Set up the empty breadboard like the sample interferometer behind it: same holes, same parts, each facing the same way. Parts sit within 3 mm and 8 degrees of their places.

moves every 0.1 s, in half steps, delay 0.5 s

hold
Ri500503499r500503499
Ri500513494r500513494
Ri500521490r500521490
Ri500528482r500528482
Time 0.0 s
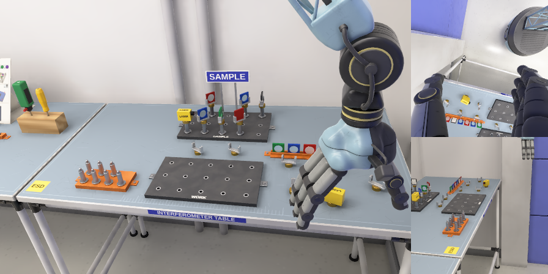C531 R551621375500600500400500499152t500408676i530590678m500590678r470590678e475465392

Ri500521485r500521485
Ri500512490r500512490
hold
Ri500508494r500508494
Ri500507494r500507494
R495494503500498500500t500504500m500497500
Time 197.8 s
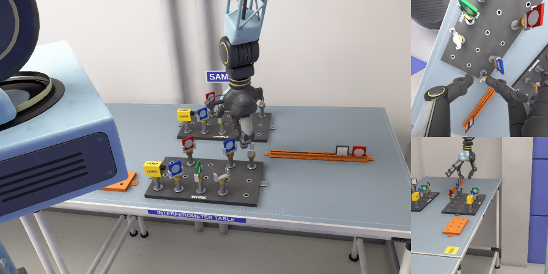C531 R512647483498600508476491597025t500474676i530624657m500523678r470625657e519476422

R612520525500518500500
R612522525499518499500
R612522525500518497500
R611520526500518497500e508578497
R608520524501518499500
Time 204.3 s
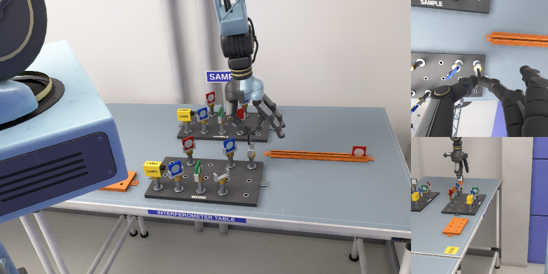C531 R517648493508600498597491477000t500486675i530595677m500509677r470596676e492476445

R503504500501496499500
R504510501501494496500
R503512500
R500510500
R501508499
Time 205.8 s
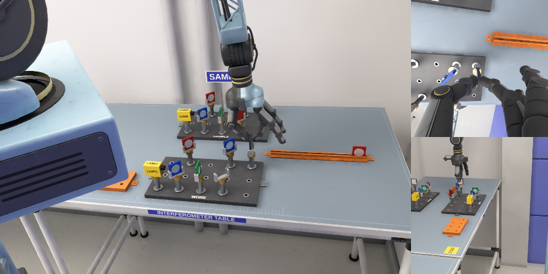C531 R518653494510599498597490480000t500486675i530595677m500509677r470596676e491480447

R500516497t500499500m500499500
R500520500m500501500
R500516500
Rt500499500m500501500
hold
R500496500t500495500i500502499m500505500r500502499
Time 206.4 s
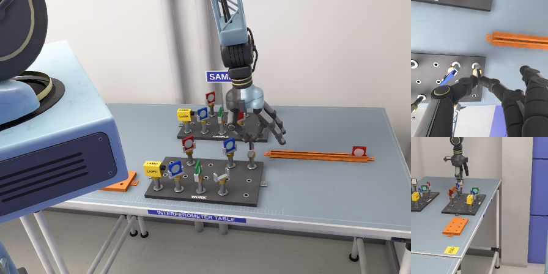C531 R518654493510599498597490480001t500485675i530595677m500509677r470596676e491481447

R500494500t500489500i500515491m500512500r500515492
R500484500i500522487m500512500r500517490
R500474500t500493500i500523485m500508500r500516490
R500458500t500498500i500516488r500510492e506464484
R501446499i500510492r500511491e507456480
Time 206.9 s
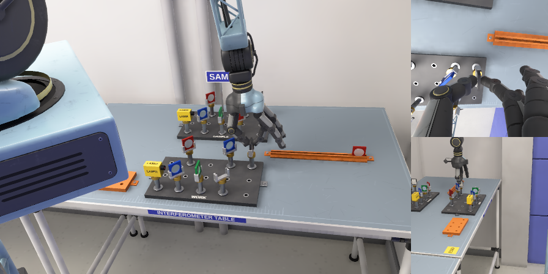C531 R518657493510599498597490480005t500483675i530595677m500512678r470596676e491484448

R503442500r500510492
R499448499
R497462500i500501499r500504497
R500472500
R501492499
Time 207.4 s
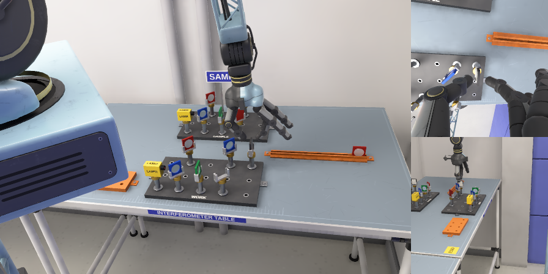C531 R518650494510599499597489480026t500474675i530620661m500523678r470615665e491479447

R500500500
R500506500
hold
hold
hold
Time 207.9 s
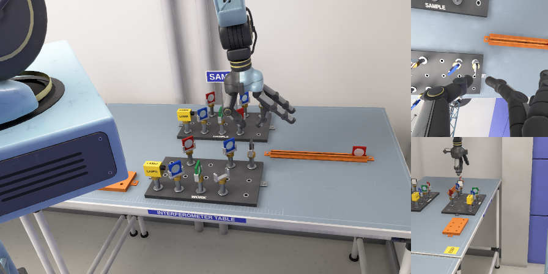C531 R518640494510599499597489480026t500474675i530624657m500523678r470624657e491469443

hold
hold
hold
hold
hold
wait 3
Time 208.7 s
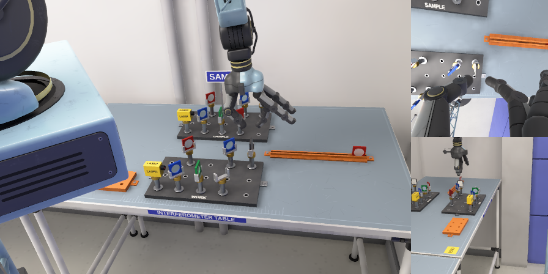C531 R518641494510599498597490480026t500474675i530624657m500523678r470624658e491470443

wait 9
R510492501500496500500
R523488502500492500500
R545492500500480500500
R565506499500470500500
R579516501500462503500
R581522503500460503500
R582522501501460501500
R578522503500460500500
R581522503500460500500
R581524503500460500500e570556452
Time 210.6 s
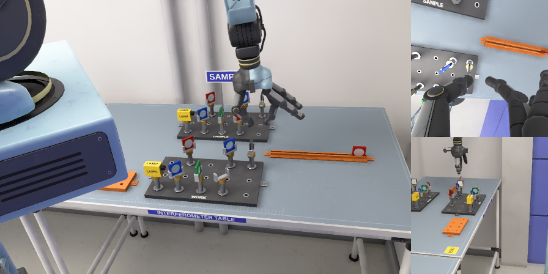C531 R526640494511599500599489492026t500474675i530624657m500523678r470624658e497471439

R582524501501460501500e567558450
R582522501501460501500e560560451
R581522503501460501500
R580522504500460500500
R581524505500460500500
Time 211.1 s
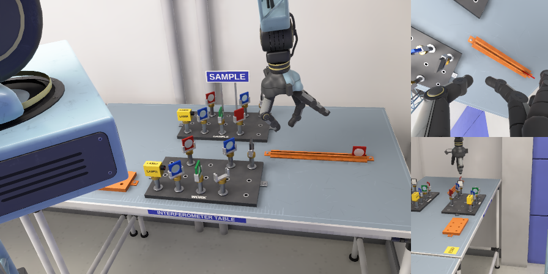C531 R546645495509600502596491528026t500474675i530624657m500523678r470624658e515483430

R581522505501460499500
R581522503501460499500
R581522503501460499500
R581524503500460500500
R580524504500460500500
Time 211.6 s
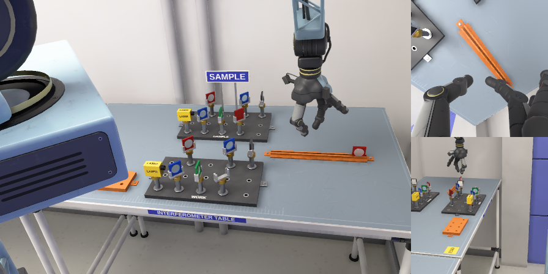C531 R567651496506600504580493559026t500474675i530624657m500523678r470624658e530500419

R570522503501466499500
R557518502501470499500
R550516504500474497500
R540516503500480497500
R529518504500486497500
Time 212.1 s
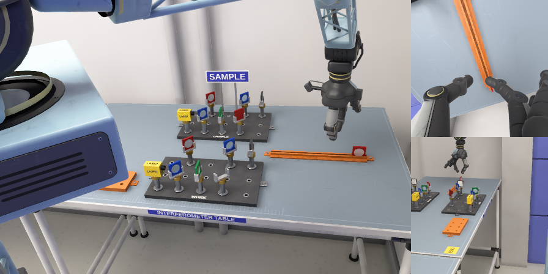C531 R589657497503600506551493586026t500474675i530624657m500523678r470624658e535526413

R519512503501492499500
R510508501500494500500e437584535
R504504498e450558525
R498506496499500499500e474532514
Re493504505
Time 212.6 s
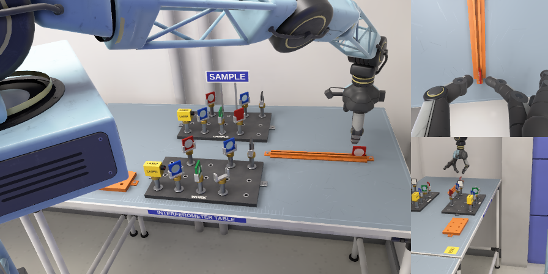C531 R602662498502600506531493595026t500474675i530624657m500523678r470624658e530544416

hold
hold
hold
Re493508505
Re485522511
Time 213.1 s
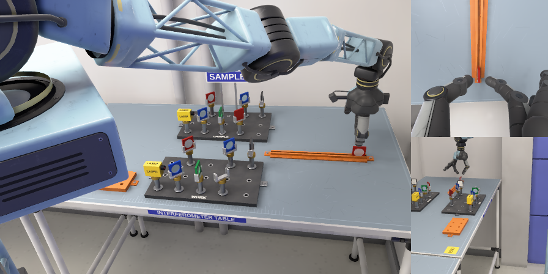C531 R604663498502600507526493596026t500474675i530624657m500523678r470624658e519559422

Re481530512
Re486524509
R500500500e496514504
R503500500e501506501
Re502504504
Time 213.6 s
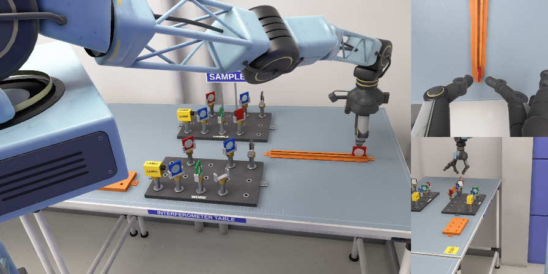C531 R604663498502600507526493596026t500474675i530624657m500523678r470624658e519559422

hold
hold
hold
R500498500
R500496503
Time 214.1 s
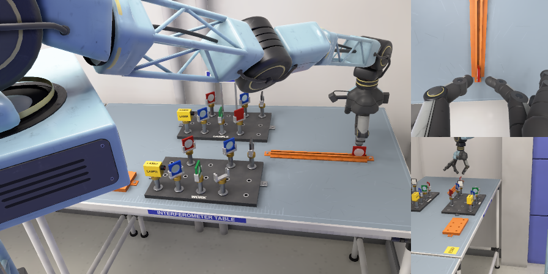C531 R605664498502600507526493596026t500474675i530624657m500523678r470624658e516564424

R498490509500498500500
R501484514
R498478520503496500500e518474498
R501468523503496500500e511474502
R496466529503494500500e509468502
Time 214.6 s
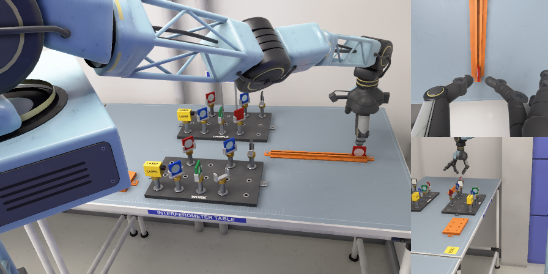C531 R605663498502600507526493596026t500474675i530624657m500523678r470624658e515565424

R497458530503496500500e521450497
R498458523503496500500e525444496
R501456517503496500500e527440494
R499456513503496500500e529434491
R499456507e531432490
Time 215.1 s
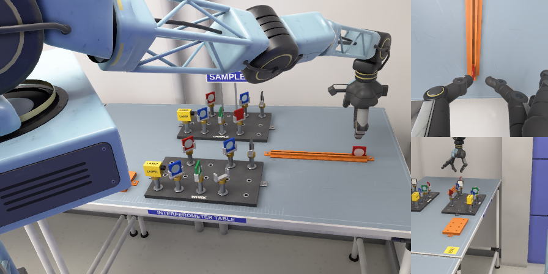C531 R604657504502600508523492597026t500474675i530624657m500523678r470624658e519557424

R499458499501498501500e526430491
R501460490499500501500e522436490
R503462484e519436490
R503466479499502501500
R504468474499502501500
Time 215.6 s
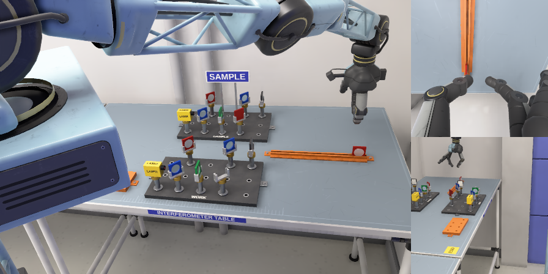C531 R604647508503599510520490597026t500474675i530624657m500523678r470624658e526541422

R504474471497502503500
R506478473497504500500
R504484477497504500500
R503486481
R501492484
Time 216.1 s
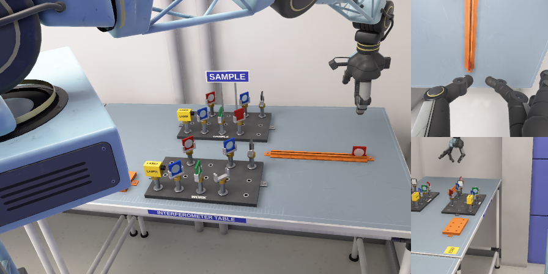C531 R605638505502600509520491597026t500474675i530624657m500523678r470624658e530528420

R501494493e496486507
R500498497e492494515
hold
hold
hold
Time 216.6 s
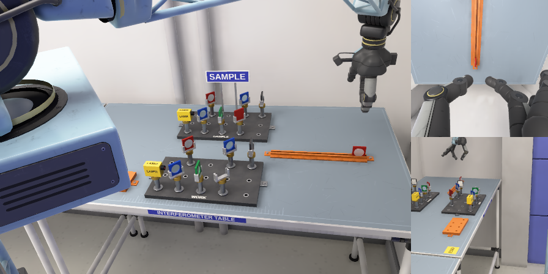C531 R606634499502600507523493597026t500474675i530624657m500523678r470624658e533518416

hold
hold
hold
R500510500e503514500
R500524500e503528500
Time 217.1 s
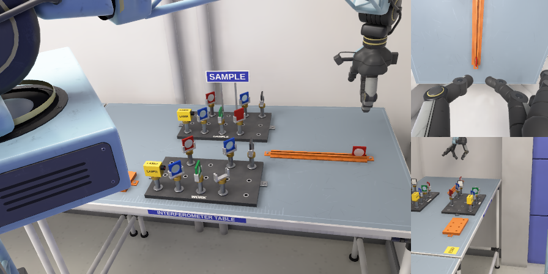C531 R606634498502600507523493597026t500474675i530624657m500523678r470624658e532516417

R499542499e500542500
R500550500e499550501
R499560499e499560501
R501560499500502500500e499562501
R500552500e499554501
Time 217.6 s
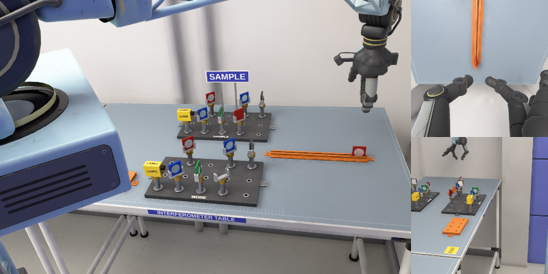C531 R606635498502600507523493597026t500474675i530624657m500523678r470624658e532517417

R500548500500500500500e500550500
R500546500e500548500
R501546499e503546500
R500542500e500542500
R500544500e497542500
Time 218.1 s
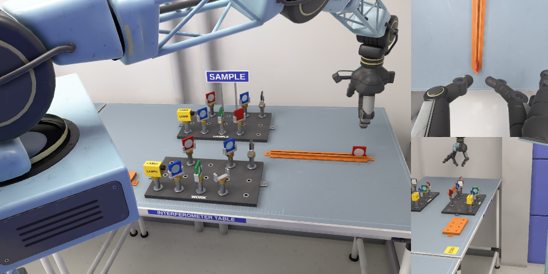C531 R606649498502600507523493597026t500474675i530624657m500523678r470624658e532530417

R500542500e499542499
R500532500e501534499
R500516500
hold
hold
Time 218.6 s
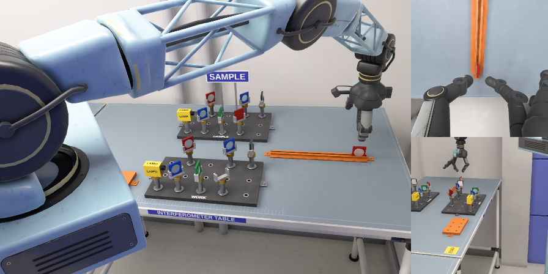C531 R606661498502600507523493597026t500474675i530624657m500523678r470624658e532542417

hold
hold
hold
R499510499t500501500m500498500
R497520497t500504500m500496500
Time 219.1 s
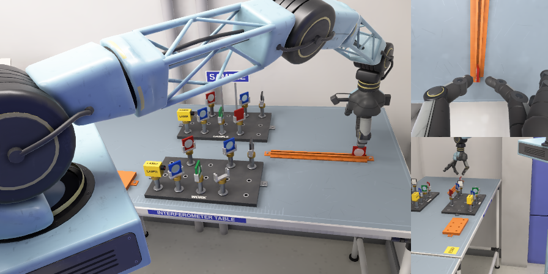C531 R606666498502600507523493597026t500474675i530624657m500523678r470624658e532548417

R497528497
R499524499m500496500
R500518500t500504500m500496500
R500512500m500496500
R500508500t500504500m500496500
Rm500496500
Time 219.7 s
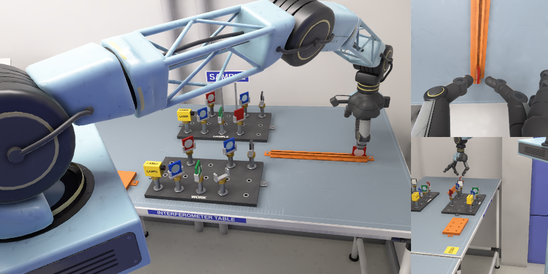C531 R605669498502600507523493597022t500475675i530624657m500521678r470624658e532551417

R500504500t500504500m500496500
Rm500496500
R500504500t500503500m500496500
Rt500504500m500495500
Rm500495500
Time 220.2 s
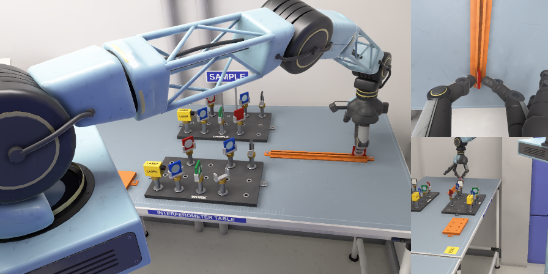C531 R605672498502600507523493597013t500480675i530624657m500516678r470624658e532554418

R501496499t500501500m500497499
R500486497t500505498i500495504m500489495r500498502
R499472499t500510495i500493506m500482490r500494505
R496460499500502500500t500512494i500493506m500481490r500490508
R490454496500506500500t500513495i500492506m500481491r500491507
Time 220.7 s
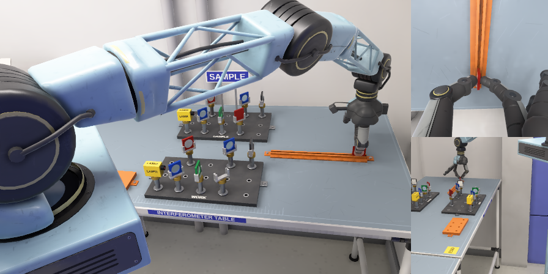C531 R605673498502600507523493597004t500484675i530624657m500511678r470624658e532555418

R470460492500518500500i500492506r500492506
R450468484500530500500i500492506r500492505
R434478481500538500500i500492505r500492505
R432482480500540500500i500492505r500492505
R432486480500540503500i500492505r500492505
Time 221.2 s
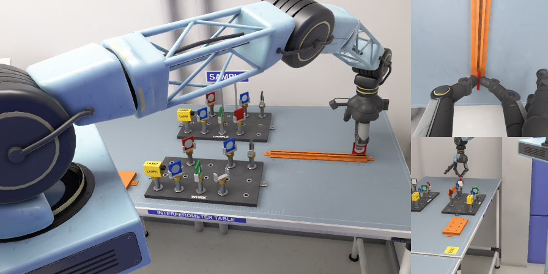C531 R605668498502600507524493597000t500485675i530619662m500509677r470619662e532549417

R434488478500540503500i500492505r500492504
R432488480499540501500i500492504
R431488481500540500500
R432488483500538500500r500495502
R434488478499538501500i500497501
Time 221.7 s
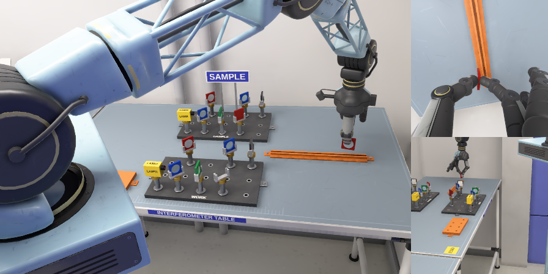C531 R593661495504600507547492588000t500486675i530607670m500509678r470607670e530526417

R434488478499540501500
R432488480500540500500
R431488481500540500500
R432488480499540501500
R434488481499540501500
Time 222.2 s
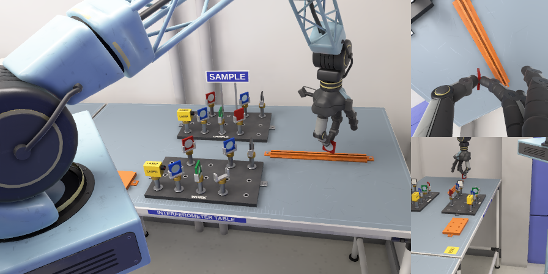C531 R576658489506600506575491566000t500486675i530597675m500509678r470598675e520509420

R434488481499538501500
R432488480499538499500
R434488478499540499500
R432488480500540500500
R434488481499540501500
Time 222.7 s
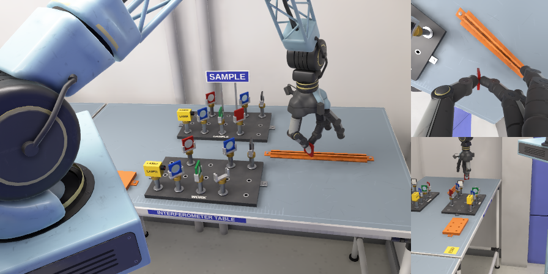C531 R559655484508600504593492536000t500486675i530595676m500509678r470595676e508496426

R434488481499538501500
R434488481497538500500
R432488480499540499500
R432488480499540499500
R432488480500540500500e445478507
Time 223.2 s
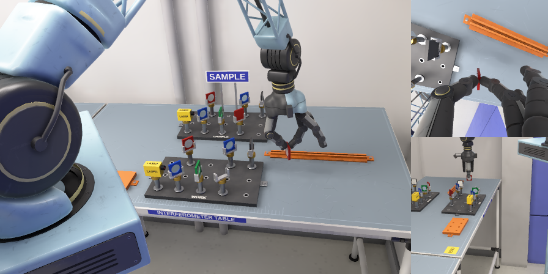C531 R542653479509600501600491501000t500486675i530595676m500509678r470595676e493487431

R434488481499540501500
R435488480499540501500
R432488480497538500500
R432490480499538499500
R434488481500540500500
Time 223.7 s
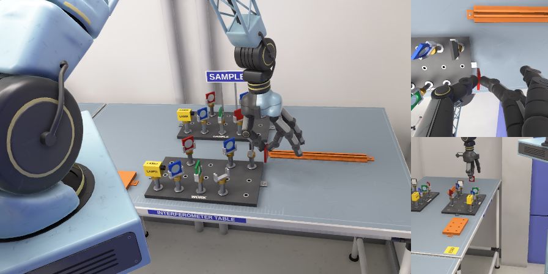C531 R526650473509600497594491467000t500486675i530595676m500509678r470595676e477480435

R435490480500540500500
R435492480499538501500
R441500482497532500500
R454508486497524500500
R475516491500514500500
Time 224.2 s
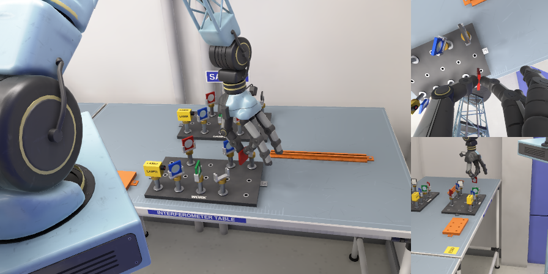C531 R509647468507600494577491437000t500486675i530595676m500509678r470595676e463475437

R490516496
R499510499
R500504500499500501500
hold
hold
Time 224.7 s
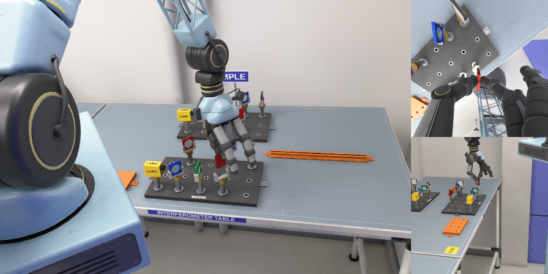C531 R494646463505600492554490417000t500486675i530595676m500509678r470595676e451473438

R501498499
hold
hold
R501498499
hold
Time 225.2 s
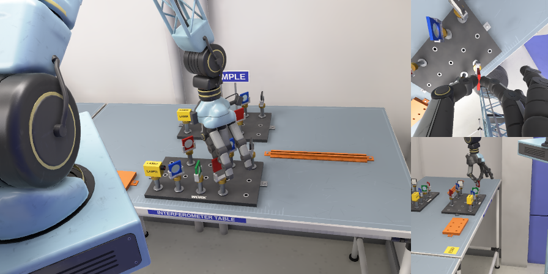C531 R492648463505600492552490415000t500486675i530595676m500509678r470595676e451474439

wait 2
R503506500
R506510500501500501500
R504512498
R503510500
R497508500
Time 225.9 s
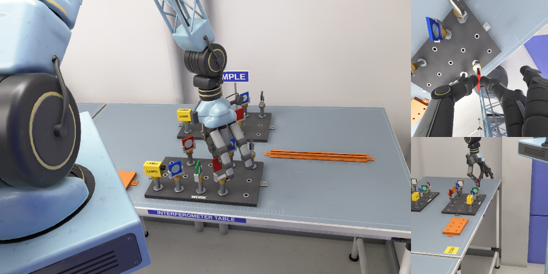C531 R493648463505600492552490415000t500486675i530595676m500509678r470595676e451474439

R499506501
R500508500
R501510499
R500510500
R500508500
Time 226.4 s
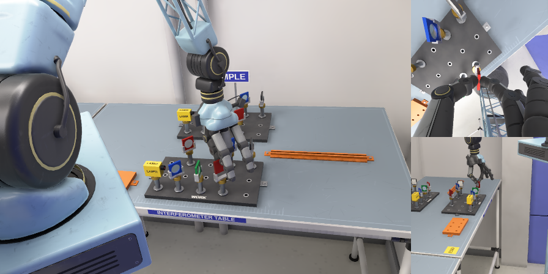C531 R493650463504600492552491415000t500486675i530595676m500509678r470595676e453475440

hold
hold
hold
R501496499
R501490499
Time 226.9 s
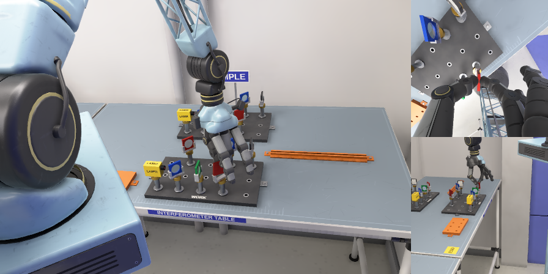C531 R493652463504600492552491415000t500486675i530595676m500509678r470595676e454477441

R501484499
R500482500
R500482500
R500486500
hold
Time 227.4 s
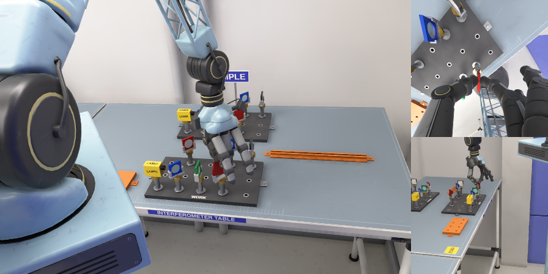C531 R493652463504600492552491415000t500486675i530595676m500509678r470595676e454477441

hold
hold
hold
R499498499
hold
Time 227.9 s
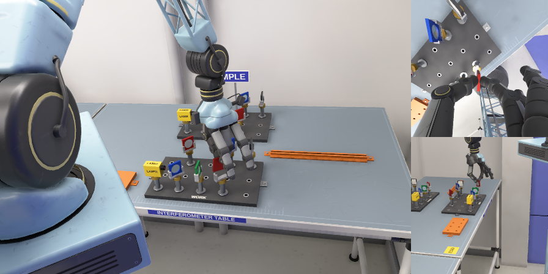C531 R493648463504600492552491415000t500486675i530595676m500509678r470595676e453474439

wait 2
R500506500503498497500
R501510501504496496500
R501512501
R501510501
R500508500
R499508499
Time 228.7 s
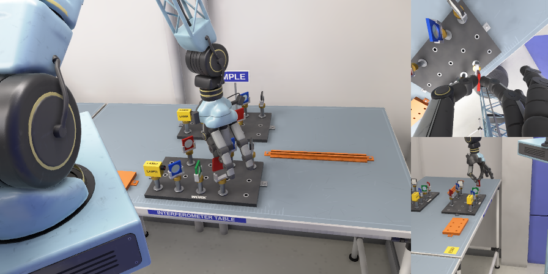C531 R493648463505600493553491415000t500486675i530595676m500509678r470595676e452474439

R499508499
R500508500
R500508500
R501508499
hold
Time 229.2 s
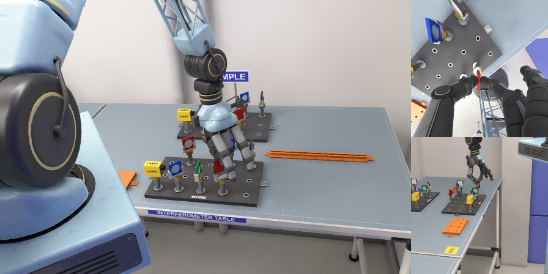C531 R493651463506600494554492416000t500486675i530595676m500509678r470595676e453475440

hold
hold
hold
hold
hold
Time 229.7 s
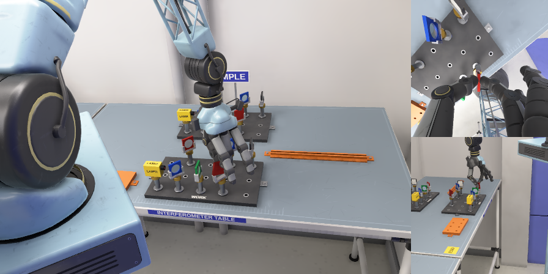C531 R493653463506600494554492416000t500486675i530595676m500509678r470595676e454477441

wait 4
R500496500
R500490500
R500484500
R499482499
R499482499
R500486500
R501490501
